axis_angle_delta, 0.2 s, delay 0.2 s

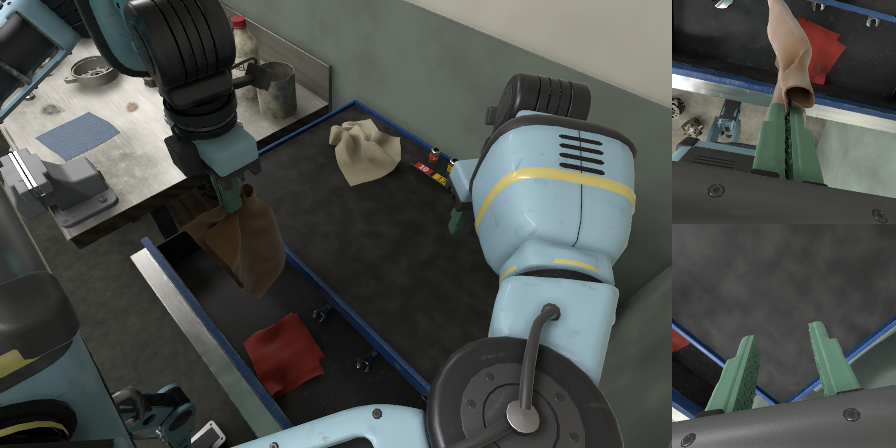R 583 -262 322, 5 9 -99, 84 -55 -1, 40. L 323 -44 394, 0 1 -100, -2 -100 -1, 2. Base. Camera 188 -381 761, 44 45 -78, 73 -69 1

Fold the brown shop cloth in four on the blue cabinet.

left position: 1.7 1.6 2.9; rotation: -0.96 -0.24 -0.13 0.1; gripper: 0.0
base: 0.0 0.0 0.0
